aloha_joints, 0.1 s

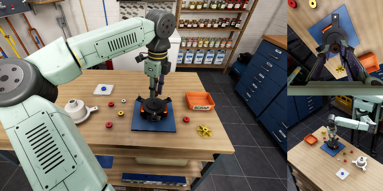R joints -39 114 72 105 61 100 -117, 633 -146 144, 0 0 -100, 71 -70 0, 25. Torso joints 595. Base. Camera 239 -17 474, 75 -16 -65, -21 -98 0
[-0.688, 1.997, 1.253, 1.836, 1.067, 1.740, -2.049, 0.21, 0.595, 0.000, 0.000, 0.000]

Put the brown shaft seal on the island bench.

[-0.686, 2.012, 1.247, 1.741, 1.067, 1.786, -1.973, 0.13, 0.595, 0.000, 0.000, 0.000]
